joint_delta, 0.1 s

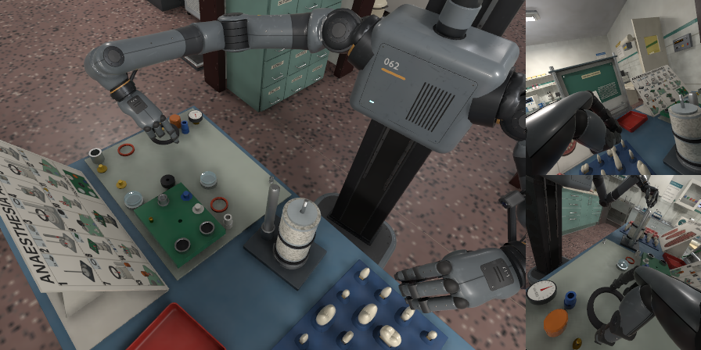R joints 29 72 -16 67 110 -107 -79, 466 -505 60, -24 1 -97, 12 99 -2, 50, tips 17 2 125, 28 92 127, 6 45 63, -14 43 56. L joints 11 42 7 135 66 -67 22, 529 177 235, 23 -53 -82, -84 32 -44, 0, tips 16 -38 123, 24 -49 124, 6 -50 124, -13 -51 121. Torso joints 614. Base. Camera 849 101 723, -53 -35 -77, -62 78 7

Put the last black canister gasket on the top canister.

R499500501505501501504485t500504500i500497501m500500500r500500500 Lt500497499i500498500m500500499r499499500 B500500500
